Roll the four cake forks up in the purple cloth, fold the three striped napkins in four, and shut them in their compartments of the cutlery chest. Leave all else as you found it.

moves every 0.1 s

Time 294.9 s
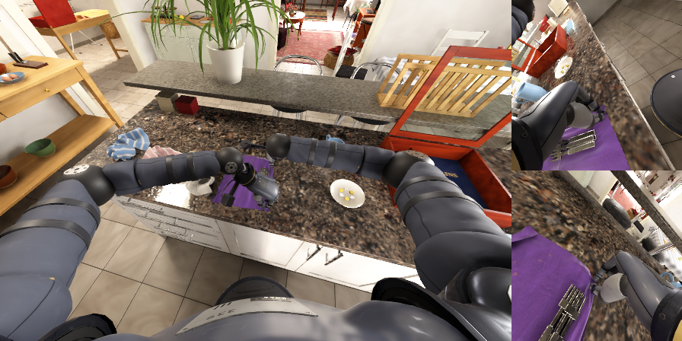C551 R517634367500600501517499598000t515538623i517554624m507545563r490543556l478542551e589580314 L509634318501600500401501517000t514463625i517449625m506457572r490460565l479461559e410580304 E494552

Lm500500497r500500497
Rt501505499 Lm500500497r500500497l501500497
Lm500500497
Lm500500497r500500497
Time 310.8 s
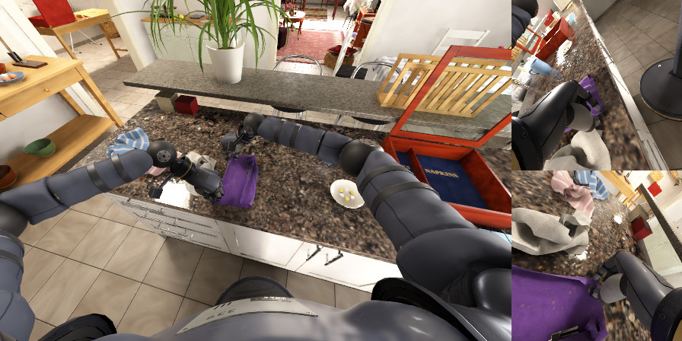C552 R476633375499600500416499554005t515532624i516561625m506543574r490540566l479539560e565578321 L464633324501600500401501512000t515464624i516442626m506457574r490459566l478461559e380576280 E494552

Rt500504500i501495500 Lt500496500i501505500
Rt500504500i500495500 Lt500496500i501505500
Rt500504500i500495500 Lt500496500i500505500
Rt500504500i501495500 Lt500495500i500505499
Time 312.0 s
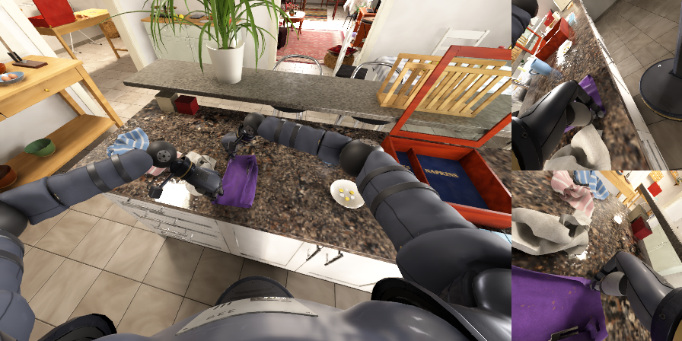C552 R476633375499600500416499554000t515542625i516552626m506543574r490540566l479539559e565578321 L464633324501600500401501512000t508449621i519462621m506456570r491459562l479461556e380576280 E494552

Rt504532486i506469484l501500497 Lt510476489i504519488m500500497r499500497l500500498
Rt504532485i506469483m500500497r500500497 Lm500500497r499500497l500500498
Rm500500497r500500497l501501497 Lt509479490m500500497l500499498
Rt506531486m500500497r500500497 Lm500500497r500499497l500499498
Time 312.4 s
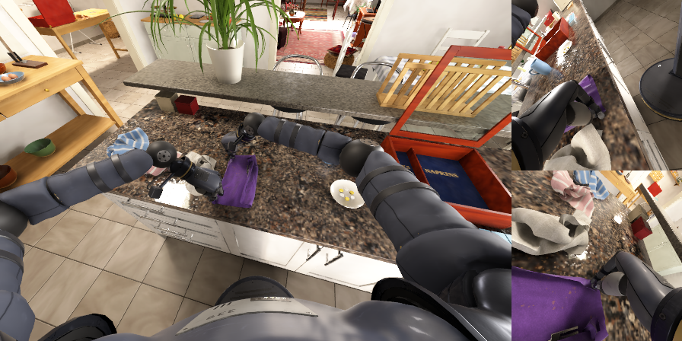C552 R476633375499600500416499554000t511544625i517551626m506544570r490540562l479539556e565578321 L464633324501600500401501512000t508448621i519463620m506455569r490460559l479460553e380576280 E494552

Rm500500497r500500497l500500498 Lm500500497l500499498
Rm500500497r500500497l500500498 Lm500500497r500499498l500499498
Rm500500497l500500498 Lm500500497r500499498
Rm500500497r500501497l500501498 Lm500500497l500499499
Rm500500497l500501498 Lr500499499
Rm500500497 Lr500499499
Rr499501499l500501499 Li503515491m500501498
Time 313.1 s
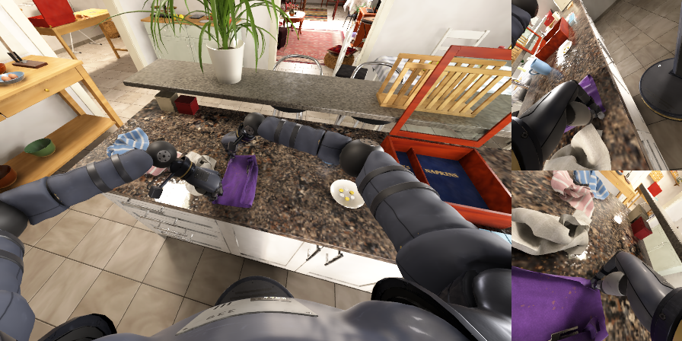C552 R476633375499600500416499554000t511544625i517551625m506544565r491541557l479541552e565578321 L464633324501600500401501512000t508448621i519463620m506453566r490458556l478458551e380576280 E494552

Rm500501498l500501499
Rr499502499
Li504517489
Lm500501498
hold
Li503515490
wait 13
R501498499 L501498500
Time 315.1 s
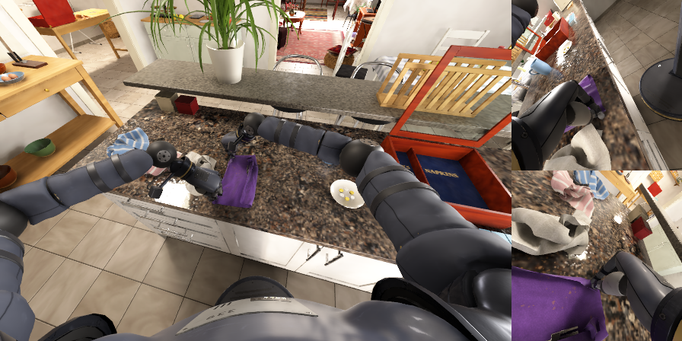C552 R476633375499600500416499554000t511544625i517551625m506545563r490542556l478542551e565578321 L464633324501600500401501512000t508448621i519463620m506454565r490457556l478458551e380576280 E494552

R501497499 L501497500
R502495500 L502495499
R502494500r500501500 L502494499
R502493500 L502494500
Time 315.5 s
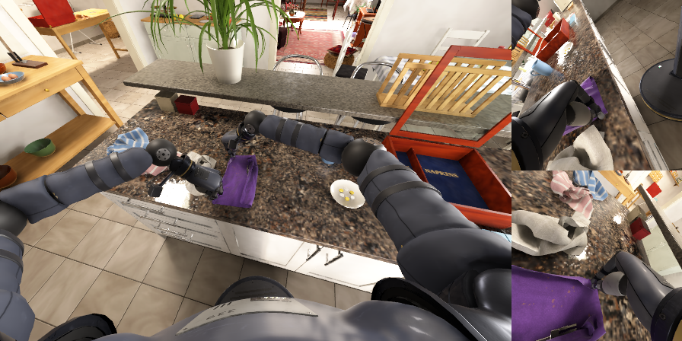C552 R476631375499600500416499554000t511544625i517551625m506545563r490543556l478542551e565578321 L465631324501600500401501512000t508448621i519463620m506454565r490457556l478458551e380575281 E494552

R502493500 L503494500
R503493500 L503494500
R503494500t504499500i499500500m500499501r500499501l500500501 L502494500t507509503i498486506m500502499r500500501l501501501
R502494499m500498505r500498505l501499504 L502494499t506510503i498485506m500502503r500501505l501502504
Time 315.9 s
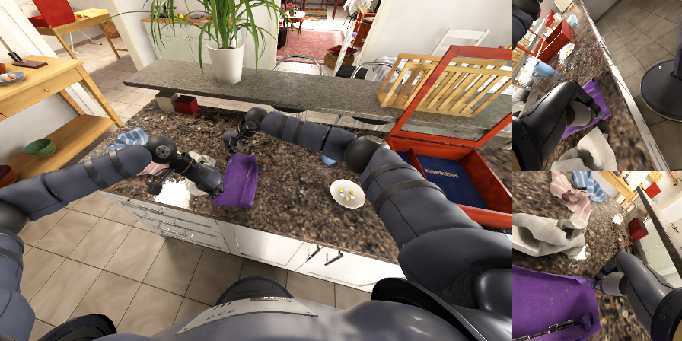C552 R477628375499600500416499554000t512542625i517552626m506545564r490543557l478542551e567576321 L466628324501600500401501512000t508450621i519460622m506455564r490457556l478459551e380574281 E494552

R501494499i500499500m500498507r500498506l501498506 L503494499t506509503m500502502r500501503l501501503
R501494500t503509496i502491497m500500502r500500502l501499502 L502495500i499490503m500501505r500501505l500501504
R502496500500501500500t502506497i501494498m500501498r500501499l500500499 L501496500t506507503m500501505r500501504l500501504
R501498500t502505498i501496499m500501499r500500499l500500499 L501498500i500491503m500500506r500501505
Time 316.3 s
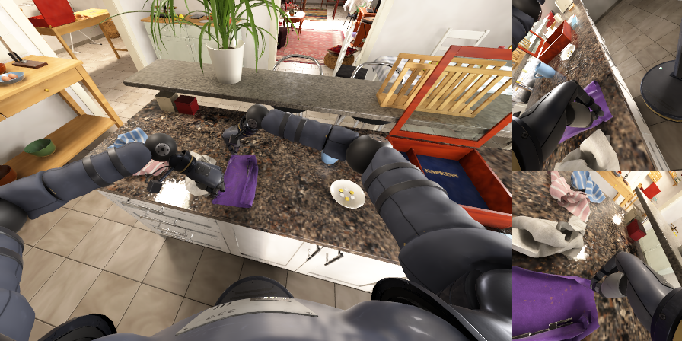C552 R478626375499600500416499555000t514541624i517552626m506544567r490542560l479540554e568575321 L467626324501600500401501512000t508452622i519458623m506457570r490459562l478461557e381573282 E494552

Ri501495498m500500501r500499501l500500501 Lt505506502i500490503m500500504l501501503
Lm500500503r500500503
hold
Rt501506498i500496499l501500500 Li500491503l500500501
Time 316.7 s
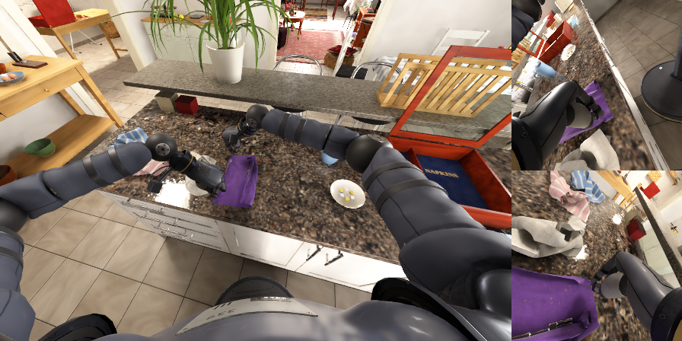C552 R478626375499600500416499555000t514541625i518551625m506544568r490541561l478540555e568575321 L467626324501600500401501512000t508453622i519457623m506457574r490459566l479461559e381573282 E494552

Rr500500499
Rt501505498 Lt504504502i501491503
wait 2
Ri501497499 Lt504505501
Lt503505501
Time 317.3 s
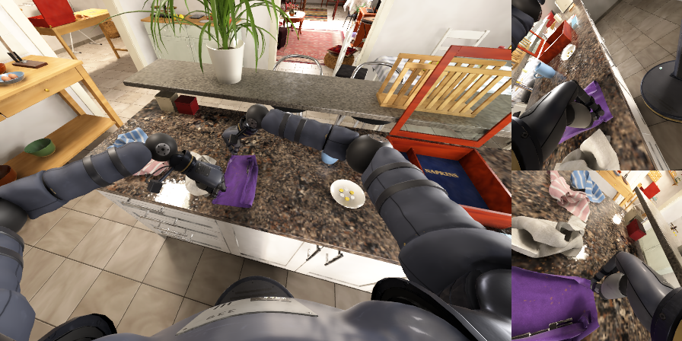C552 R478626375499600500416499555000t513541624i517551626m506544568r490541560l479540555e568575321 L467626324501600500401501512000t508454622i520456623m506457574r490459566l479461559e381573282 E494552

Lt503504501i501492503
Rt501503499i500500499r500500501 Lt503502501i501494502r500500499
Rt501502499i500501500m500500502r500500502l500500501 Lm500500499l500499499
Rm500499503r500500503l500499502 Lt502500500i501499500m500500498r500500498l500499498
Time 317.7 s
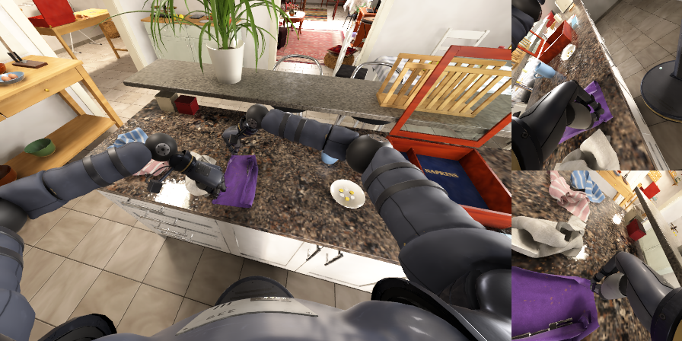C552 R478626375499600500416499555000t513539624i518550625m506544569r490541561l479540555e568575321 L467626324501600500401501512000t509455622i520453624m506457574r490459565l479461559e381573282 E494552

Rm500500504r500500503l500499503 Li501499501m500500497r500500497l501500497
Lm500500497l500500497
Rt501504499m500500501 Lm500500497r500500497
hold
Lt502500501
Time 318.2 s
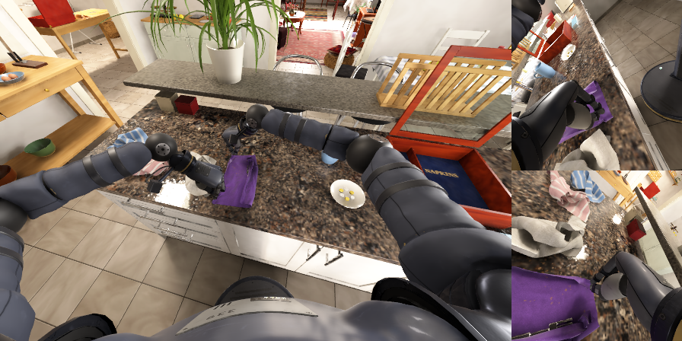C552 R478626375499600500416499555000t513539624i518550625m506543572r490541564l479539558e568575321 L467626324501600500401501512000t509454621i521453625m506457569r490459561l478460555e381573282 E494552

Lm500500499l501499499
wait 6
Lt503501500
hold
hold
hold
Lt502500501
Ri500502500
hold
Rt501503498
hold
Rt501501499i501504501 Lt502502500i500498500
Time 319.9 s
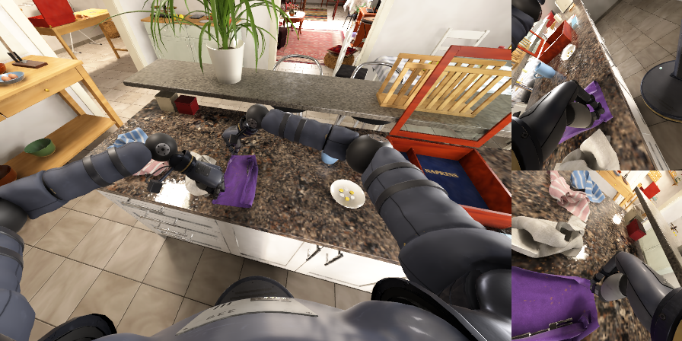C552 R478626375499600500416499555000t514538624i518549625m506543572r490541564l479539558e568575321 L467626324501600500401501512000t510453622i521452625m506456568r490459561l479460555e381573282 E494552

R499500500t501494500i500512502m500500501r500500501 L499500500t502510501i500493502m500500503r500500502l500500502
R497501499t500485500i499520502m500500502r500500502l500500501 L497501500t502517501i499485502m500500505r499499503l501502503
R496502499500499500500t500484500i497522501 L496502501t502519502i499482502m500500506r499499504l500502503
R495503499i497515499 L496503501501500501500t501512501i498487500r500500502l500501503
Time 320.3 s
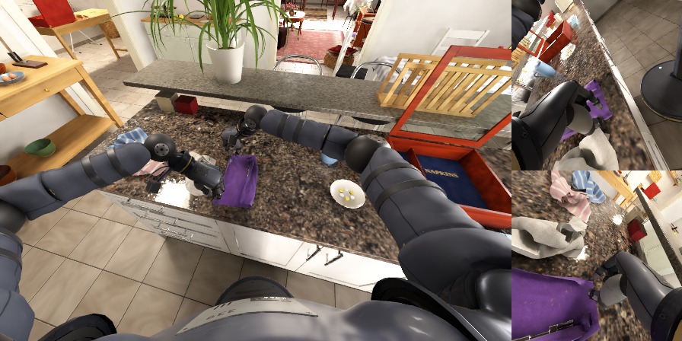C552 R477627375499600500416499554016t514525624i517568627m506543574r490541566l478539559e567576322 L465627324501600500401501512008t512470623i521438627m506457574r490459564l479461558e380574281 E494552

R495502499t501495500i498506498 L497503501r500500502
R497503499t501499500 L498504500t501501500i498498499r500501501
R499504499t501501500 L499505500t501500501r500501501
R500505500 L500505500t501500501i498500500
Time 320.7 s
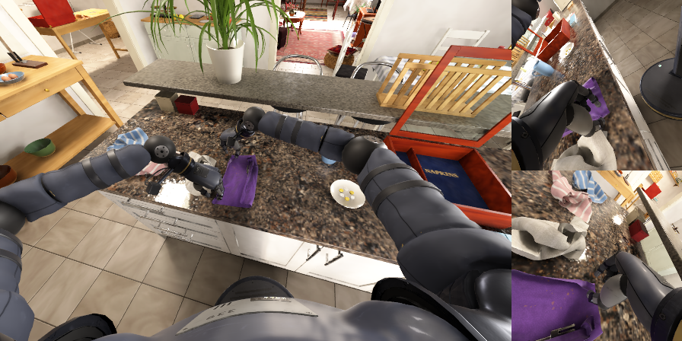C552 R475628374499600500416499554020t515523624i516571625m506543574r490541566l478539559e565576321 L465629324500600501401500512012t513473624i518434626m506457575r490460566l479461559e380574281 E494552

R500506500 L500505500t502500500i498500500
R500506500 L500505500i498501500
R500505500 L500505500t501499500i498501500
R500505500 L500505500t501499501
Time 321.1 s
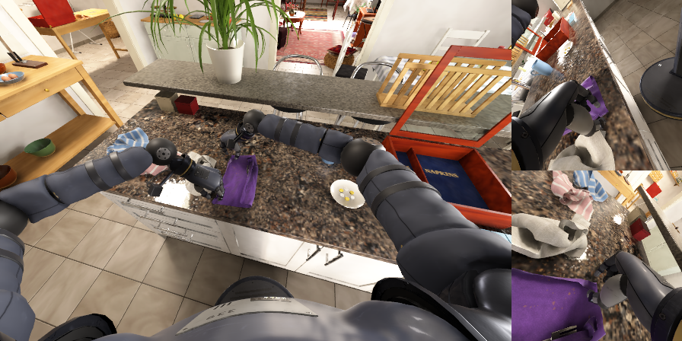C552 R475631375499600500416499554019t515523624i516571625m506543574r490541566l478539559e565577321 L465631325500600501401500512012t514472624i516434626m506457575r490460566l479461559e380575281 E494552

R500505500 L500505500
R500505500t500501500 L500505499
R500505499t500501501 L500505499
R500505499 L500504500
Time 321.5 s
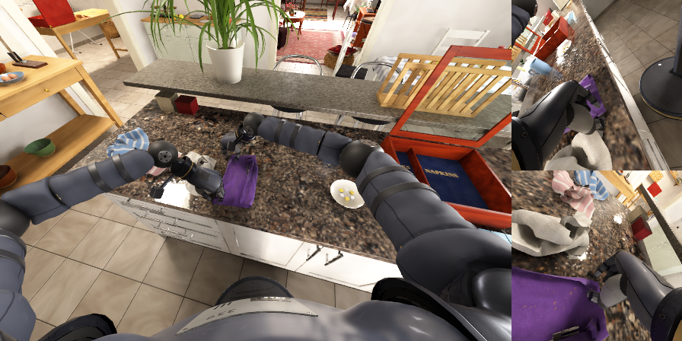C552 R475633374499600500416499554018t515524624i516571625m506543574r490541566l478539559e565579321 L464633324500600501401500512011t515472625i516434626m506457575r490460566l479461559e380576280 E494552

R500504500 L501503500
L501502500
Ri499499500
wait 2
R500501500 L500500500
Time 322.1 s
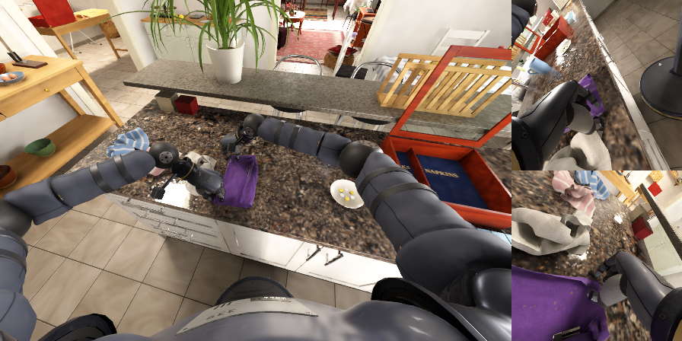C552 R475634375499600500416499554018t515524625i515570626m506543574r490541566l478539559e565579321 L465634324500600501401500512011t515472625i516434626m506457575r490460566l479461559e381576281 E494552

R500503500i500499500 L500502500
R500504499 L500503500
R501505499
R501506500 L499503500t500500499i499500499
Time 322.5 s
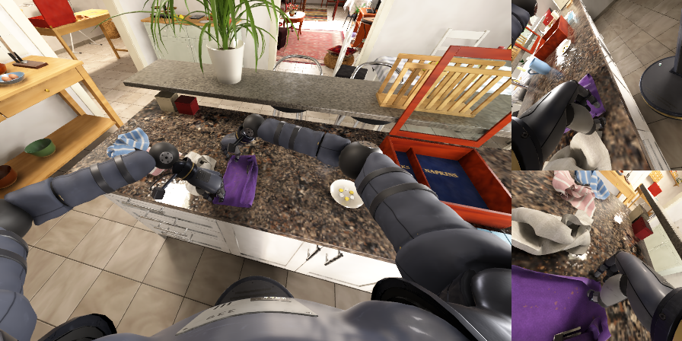C551 R475634375499600501416499554017t514525624i515570626m506543574r490541566l478539559e564580321 L465634325500600501401500512011t515472625i516435626m506457575r490460566l479461559e381577281 E494552

Rt501500500
L499504500
Lt501500500
Rt501499500 Lt501499500
Ri500499500 Lt501490498i501508498m500500498r500500499l500500499
Rt502499500 Lt502482495i503516495m500500497r500500497l501500497
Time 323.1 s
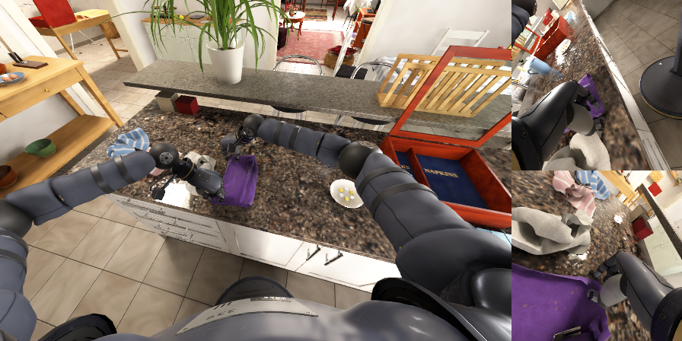C551 R475634375499600501416499554017t514524624i515570626m506543574r490541566l478539559e564580321 L464635325500600501401500512006t515469623i516438624m506456574r490460565l479461559e381577281 E494552

R500506500 Lt503478493i504520493
Lt502488496i502510497m500500497r500500497
Lt500501501i499498502m500500497r500500497l501499497
L500501501t499506502i498493502m500500497
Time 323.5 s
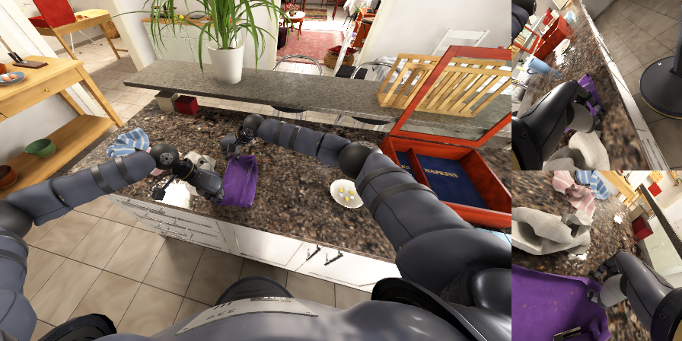C551 R475634375499600501416499554017t515524624i515569626m506543574r490541566l478539559e564580321 L465635325500600501401500512000t516460622i517446623m506456570r490460562l479461555e381577281 E494552

R501506500t501504501i500494500 Lt500502501i499498501m500500497r500500497
L500503501t500498500i500502500m500500497r500500497l500500498
Lm500500497
R501507500t500506500i500494500 Lm500500497r500499498l500500498
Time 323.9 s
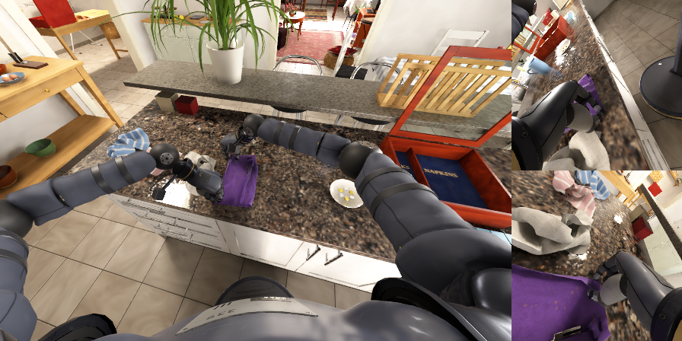C551 R475634375499600501416499554013t514526625i515564626m506543574r490541566l478539559e564580321 L465635325500600501401500512000t516461622i517446623m506456566r490460559l479460553e381577281 E494552

Rt501507500i501494500 L500504501t500496499i500502499m500500497r500499498l500499499
Rt501507499i501494500 Lt500496499l500499499
R500506501t501508499i501494500 Lm500499498r499499499
Rt501508499i501494500 Li500502500r499499499l500499499
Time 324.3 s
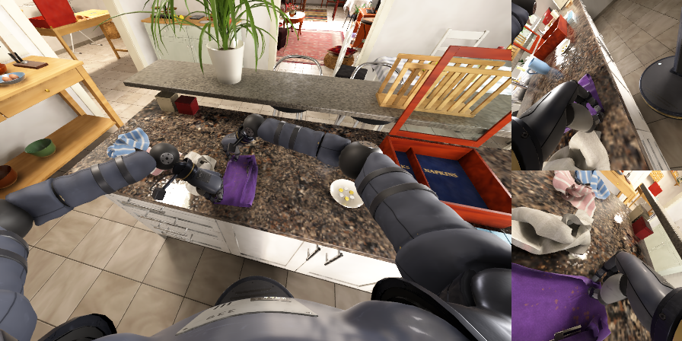C551 R475634375499600501416499554004t515531625i516557626m506543574r490541566l478539559e564580321 L465635325500600501401500512000t516461622i517446623m506456564r490459557l479459552e381577281 E494552

R500506501i500494500
Rt500505500i501493499 L500504501r500499499
R501507500t500505500i501493498 Li500503499r500498499
Rt500505500i501494498 Lt500495499
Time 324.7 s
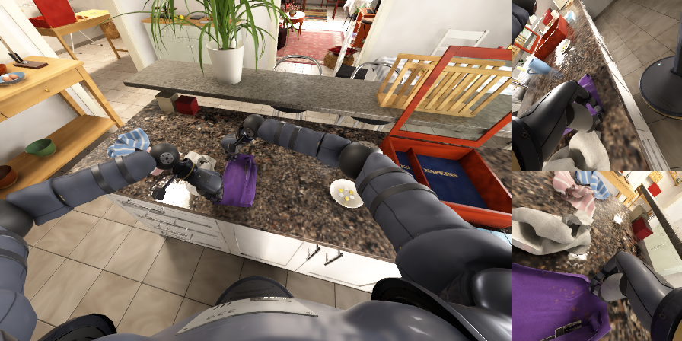C551 R475634375499600501416499554000t515536625i517550625m506543574r490541566l478539559e564580321 L465635325500600501401500512000t516461623i517447623m506455563r490457556l478458551e381577281 E494552

hold
Rt501505498i501496499
Rt501510497i501491497m500500497r500500497l501500498
Rt501512496i502489496 L500504501
Rm500500497r500500497l501501497
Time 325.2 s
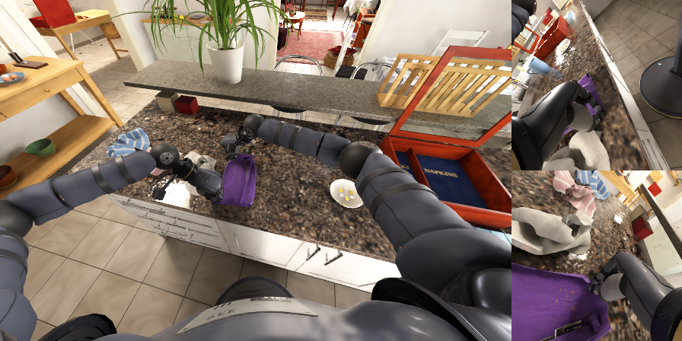C551 R475634375499600501416499554000t515536625i517549625m506544572r490541564l479539558e564580321 L465635325500600501401500512000t516461623i517446623m506455563r490457556l478458551e381577281 E494552

R501507501t501513496i502489496m500500497r500500497l501500497
Rm500500497r500500497
R502507501m500500497r500500497l500500498
Rt501513496m500500497r500500497l500500498
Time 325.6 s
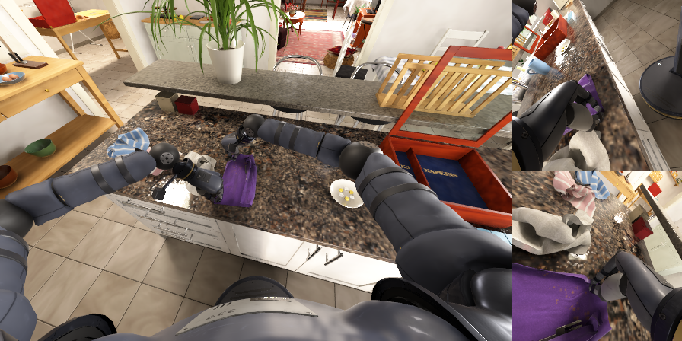C551 R476634375499600501416499554000t515537625i517548625m506544568r490541560l479539554e565580321 L465635325500600501401500512000t516460623i517446623m506455563r490457556l478458551e381577281 E494552

Rm500500497l500500498 L501504501
R502507501m500500497r500501497l500501498
Rm500500497
R503507501m500501498l500501499
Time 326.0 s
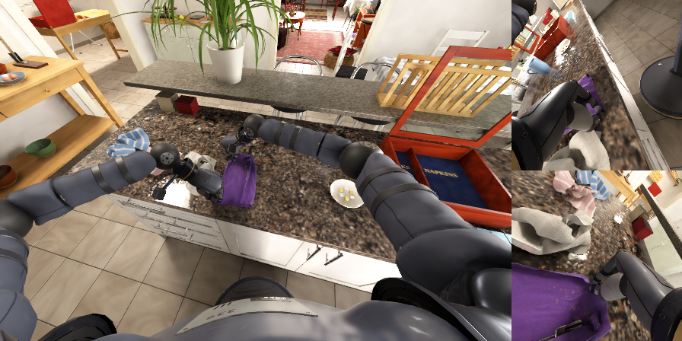C551 R476634375499600501416499554000t515537625i517549625m506544564r490541557l479540552e565580321 L465635325500600501401500512000t516461623i517446623m506455563r490457556l478458551e381577281 E494552

Rm500501498r499501499l500501499
R503508501r499501499 L501504501
Rm500501499l500501499
Rr500501499
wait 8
Rt502516495i502486494m500500501 Lt501492498i501506498
Rt503524491i504478489r500500501l500500501 Lt502484494i503514494m500500501r500501501l500500501
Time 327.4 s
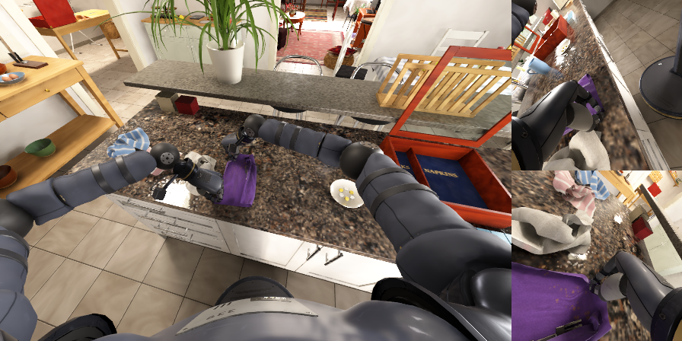C551 R476634375499600501416499554000t515538625i519548625m506545563r490543556l478542551e565580321 L465635325500600501401500512000t516460623i517446623m506455563r490457556l478458551e381577282 E494552

Rt504530487i505472485 Lt503478490i504520490
Ri504473484r500501500 L501503501t503477490i504521490m500499500
R502507501t505530486 Lm500500499r500499499
R503505502t505530487m500500499l500500499 L500501501l500500499
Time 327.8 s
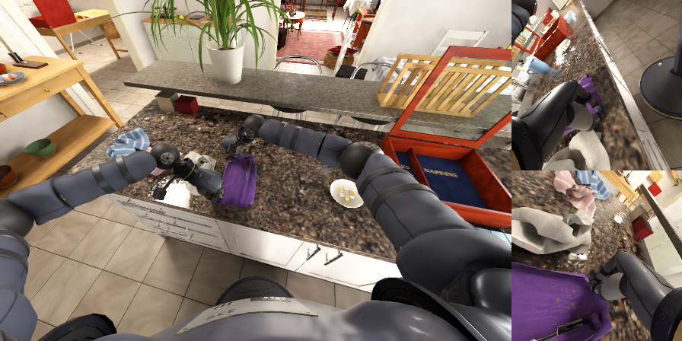C551 R476634374499600501416499554000t512539624i517547624m506545563r490543557l478542552e565580321 L465635325500600501401500512000t516459623i517447624m506455563r490457556l478458552e381577282 E494552

R504504502 L501500501t503477489i505522489
R504502502 L501499501t502477489
R504500501 L502497501
R503498501 L502495500
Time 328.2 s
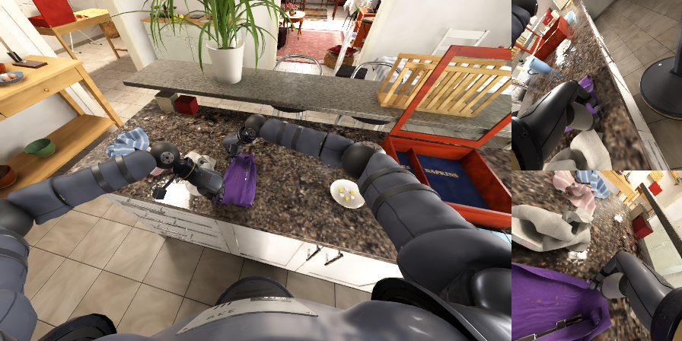C552 R477634374499600500416499554000t509550621i520535619m506545562r490544556l478542551e566580320 L466634324500600501401500512000t516459623i517446624m506455563r490457556l478458551e381577281 E494552

R502496500t510520490i504484490 L502495499
R502494500i503488492l501500500 L502494499
R502493500 L502494499
R502493500i503487491 L502494500
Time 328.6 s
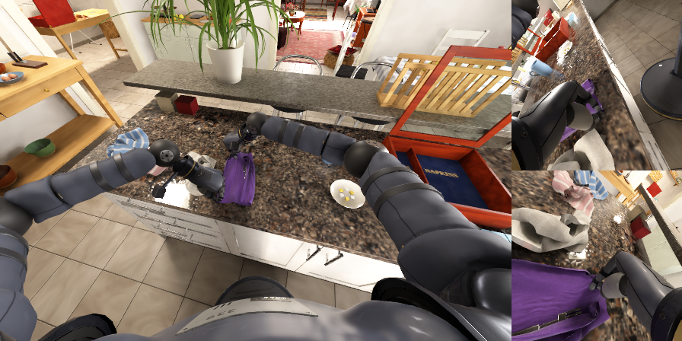C552 R478632374499600500416499554000t509551620i520535619m506545562r490544556l478542551e567579320 L467631324500600501401500512000t516459623i517446624m506455563r490457556l478458551e381576281 E494552

R502493500t508516492 L502493500
R502494501r500500499 L502493499
R501496501
hold
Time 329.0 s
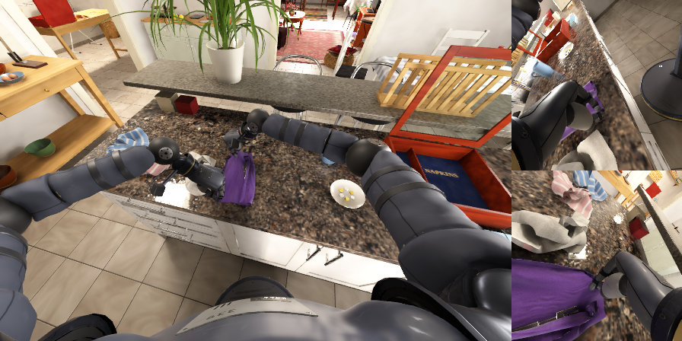C552 R479630374499600500416499554000t509551620i520535618m506545562r490544556l478542551e568578321 L467629324500600501401500512000t516459623i517446624m506455563r490457556l478458551e381575282 E494552

hold
R500500500
L500500500
hold
R502499500 L501498500
R503497500 L502496500
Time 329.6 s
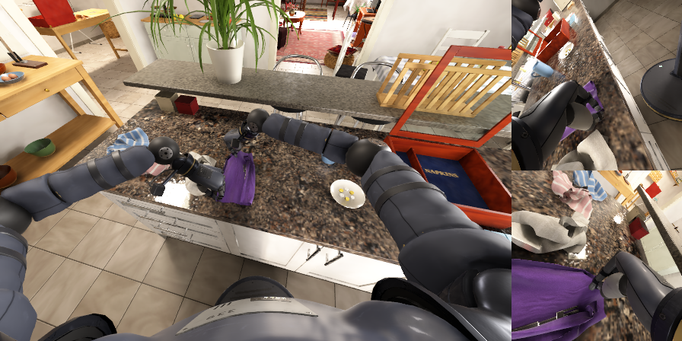C552 R479629374499600500416499554000t509551620i520535618m506545562r490543556l478542551e568578321 L467629324500600501401500512000t516459623i517446624m506455563r490457556l478458551e381575282 E494552

R503494499 L505493499
R504493498 L506491499499500499500
R504493499 L506491499
R504493499 L506491499
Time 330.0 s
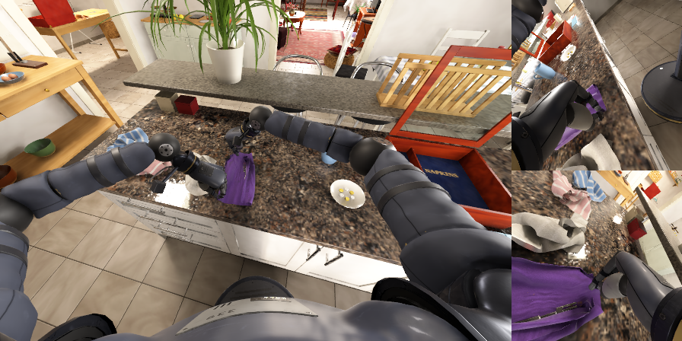C552 R480627374499600501416499554000t509551620i520535618m506545562r490543556l478542551e570577321 L469625323501600500401501512000t516459623i517446624m506455563r490457556l478458551e382574283 E494552

R505493499 L506491499
R506493499 L506491499
R506494498i502490494 L507491498
R506494498t507509498i501497498m500501498r499501498l500501499 L508492498
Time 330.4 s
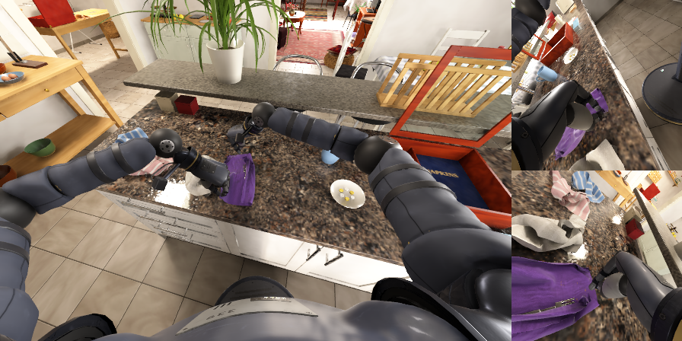C552 R483624373499600500416499554000t509551620i520535619m506545562r490543556l478542551e573575320 L472621323501600500401501512000t516459623i517446624m506455563r490457556l478458551e383573285 E494552

R506494499t506501502i500504501l500501498 L508493498
R507495499t505491506i499513504m500499500r499500500l500501500 L509494498
R507495498t505494504i500510503m500498503r500498503l501499502 L509494498
R507495498m500498505r500498504l501498504 L509494498
